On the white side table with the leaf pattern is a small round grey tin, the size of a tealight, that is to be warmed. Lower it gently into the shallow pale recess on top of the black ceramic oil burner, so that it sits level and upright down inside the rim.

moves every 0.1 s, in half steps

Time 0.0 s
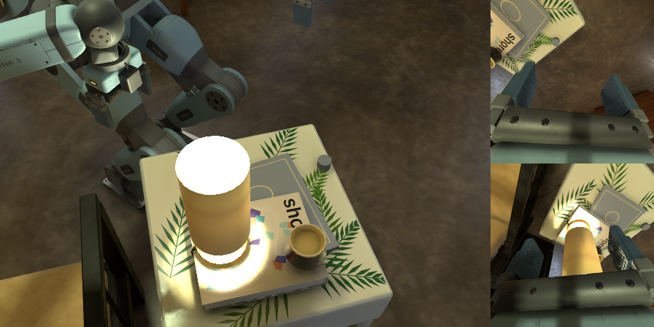C551 R439653405500600500554500584094e343621384 L533648472500600500555500584094e557616568

hold
R500496500 L500496500
R500486500e500486500 L500486500e500486500
R500472500e500470500 L500470500e500470500
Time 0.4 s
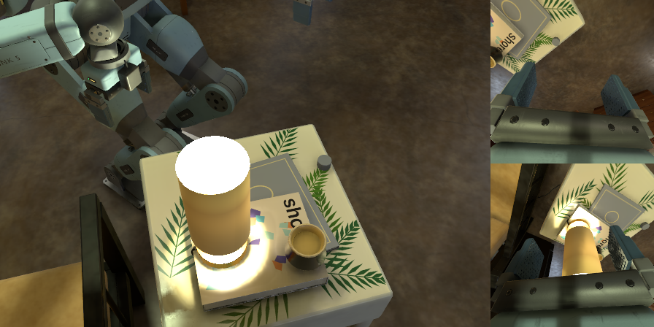C551 R440651405500600500554500584094e343620384 L533646472500600500555500584094e557615568

R500458500e500460500 L500458500e500460500
R500450500e501458499 L500450500e500456500
R500450500e500456500 L500450500e500454500
R500454500e500456500 L500454500e500454500
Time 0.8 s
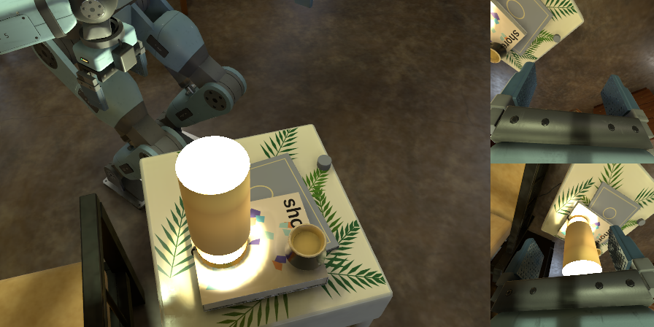C551 R439640405500600500554500584094e343611384 L533635472500600500555500584094e557605568

R500456500e500456500 L500456500e500456500
R500458500e500456500 L500458500e500456500
R500458500e500456500 L500458500e500458500
R500458500e500458500 L500458500e500458500
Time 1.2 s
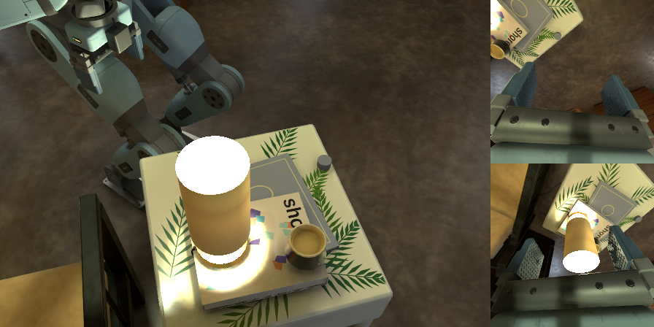C551 R439632405500600500554500584094e343601384 L533626472500600500555500584094e557596568

R500460500e500458500 L500460500e500458500
R500458500e500456500 L500458500e500458500
R500460500e499458501 L500462500e500458500
R500470500e499466501 L500472500e501468501
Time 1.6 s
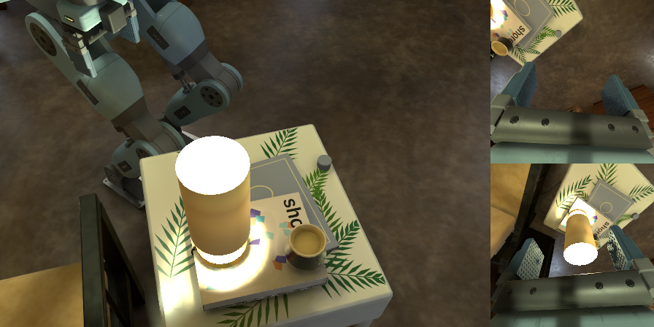C551 R439622405500600500554500584094e343592384 L533617472500600500555500584094e556586568

R500484500e499476501 L500484500e501480501
R500496500
hold
hold
